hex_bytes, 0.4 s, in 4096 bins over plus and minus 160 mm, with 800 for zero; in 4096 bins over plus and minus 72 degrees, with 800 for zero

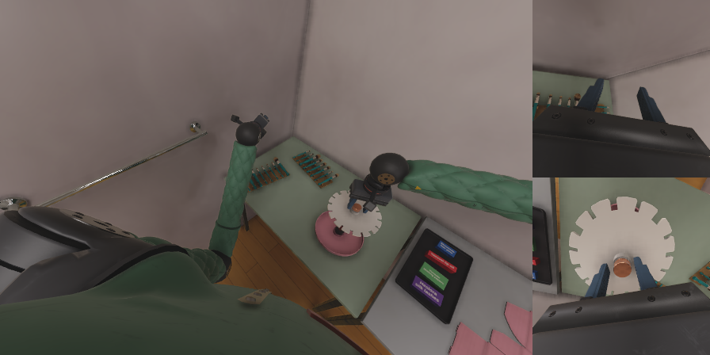R 330 566 330, -1 100 1, -95 -1 31, 44. L -27 462 707, 18 37 91, 66 -73 17, 60. Base. Camera 1565, 0 77 64, 100 0 0

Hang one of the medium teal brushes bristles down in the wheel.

73A85469C7FC8027479A77D269371F9376E7863D86800800800
